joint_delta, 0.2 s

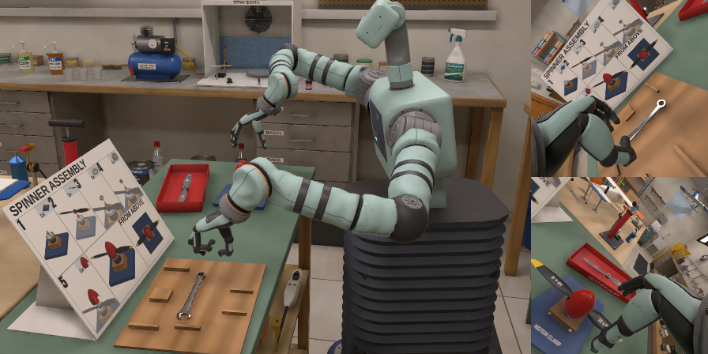R joints 106 55 -78 124 104 -114 144, 477 -99 160, 0 0 -100, 97 -25 0, 79, tips 13 -7 104, 19 85 105, 5 85 106. L joints 26 76 2 92 99 -81 24, 537 474 109, 1 0 -100, -99 15 -1, 14, tips 14 -21 91, 14 -58 92, 5 -36 62. Torso joints 200. Base. Camera 415 1499 683, 1 -93 -36, -100 -1 -1

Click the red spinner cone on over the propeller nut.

R508594514576531505483501t500500500i500500500m500500500 L500500500500500500500501t500500500i500500500m500500500 B500500500
